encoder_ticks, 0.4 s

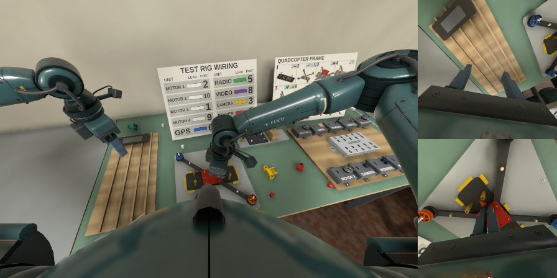R joints 98 19 -115 114 -92 66 19, 348 -36 34, 0 0 -100, -96 26 0, 5. L joints 117 68 -115 122 -82 85 16, 376 286 149, 1 0 -100, -58 -81 0, 68. Torso joints 372. Base. Head 0 48. Camera 108 0 478, 67 0 -74, 0 -100 0
3166,2263,739,3347,1004,2801,2267,5,3377,2817,741,3436,1117,3011,2233,68,372,0,0,2048,2049,2593

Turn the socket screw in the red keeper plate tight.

3163,2266,744,3348,999,2806,2827,0,3378,2817,741,3435,1118,3012,2233,68,372,0,0,2048,2049,2593
